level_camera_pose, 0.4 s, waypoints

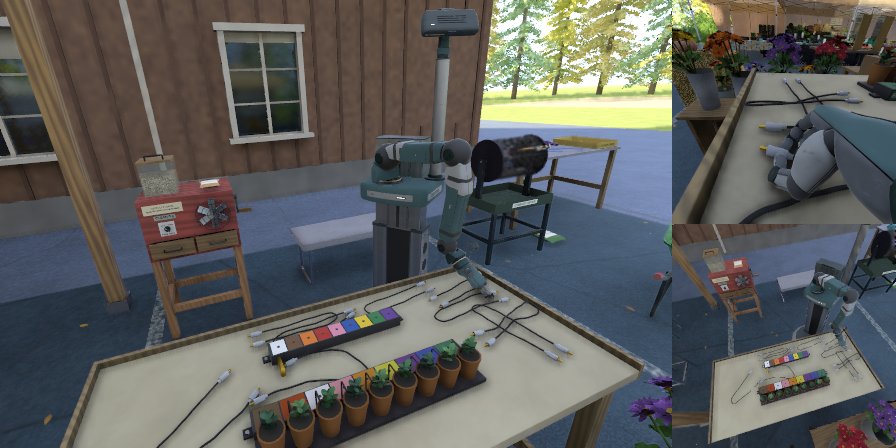R 539 714 1032, 61 79 -5, -5 -2 -100, 2, tips 19 33 106, 19 56 108, 6 44 65. Base. Camera 712, -2 37 93, 100 5 0
R635678508561579495495498400002t500500500i500500500m500500500 B500500500

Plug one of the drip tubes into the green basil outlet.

R633674508558581494498494400000t501520487i505479484m500501498
